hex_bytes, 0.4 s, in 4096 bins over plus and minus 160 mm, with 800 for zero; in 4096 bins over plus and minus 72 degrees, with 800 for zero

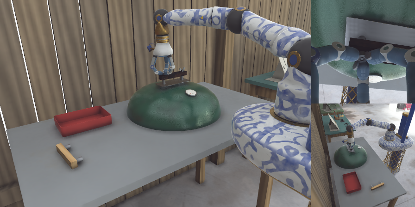R 31 289 1129, 2 100 0, 97 -2 24, 11, tips 0 -15 132, 9 8 131, -11 6 131. Base. Camera 481, -1 36 93, 100 3 0

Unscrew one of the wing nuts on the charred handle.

80E7F88008047FA285EDA80080080080C802809800800800800800800
